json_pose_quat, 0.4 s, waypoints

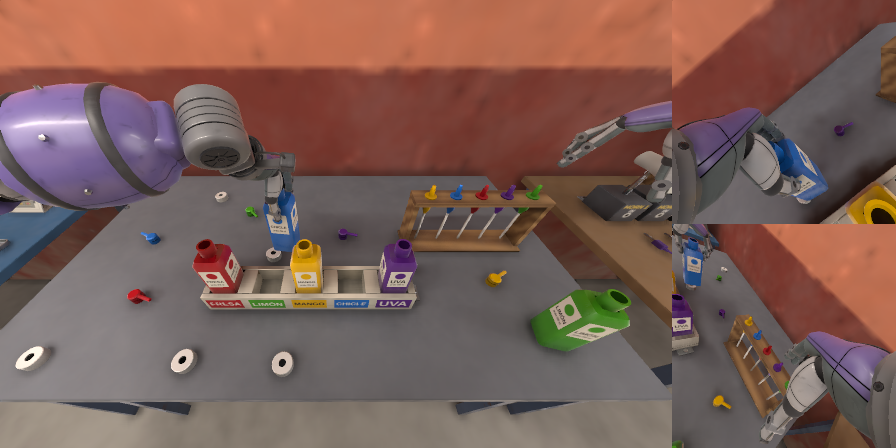R 490 -442 288, 0 0 -100, 87 50 0, 96, tips 15 -12 123, 21 106 124, 4 106 125, -13 107 122. L 534 113 190, 0 0 -100, -99 12 0, 49, tips 15 -13 124, 21 -78 126, 4 -78 126, -13 -78 121. Base. Head 0 45. Camera 176 0 490, 71 0 -71, 0 -100 0
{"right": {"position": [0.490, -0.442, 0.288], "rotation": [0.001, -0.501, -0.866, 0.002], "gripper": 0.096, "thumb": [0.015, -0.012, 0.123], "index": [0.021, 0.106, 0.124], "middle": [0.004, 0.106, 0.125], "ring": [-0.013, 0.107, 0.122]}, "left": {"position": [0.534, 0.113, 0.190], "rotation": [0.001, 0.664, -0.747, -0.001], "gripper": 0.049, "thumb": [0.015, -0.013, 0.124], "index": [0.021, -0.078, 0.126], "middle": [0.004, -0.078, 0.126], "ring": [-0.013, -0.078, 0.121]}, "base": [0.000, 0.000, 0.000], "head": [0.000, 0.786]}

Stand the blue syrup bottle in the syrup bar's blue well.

{"right": {"position": [0.489, -0.443, 0.289], "rotation": [-0.003, -0.503, -0.864, 0.001]}, "left": {"position": [0.539, 0.013, 0.198], "rotation": [-0.002, 0.680, -0.733, 0.002], "gripper": 0.034, "thumb": [0.015, -0.039, 0.119], "index": [0.021, -0.065, 0.124], "middle": [0.004, -0.069, 0.124], "ring": [-0.012, -0.076, 0.121]}}
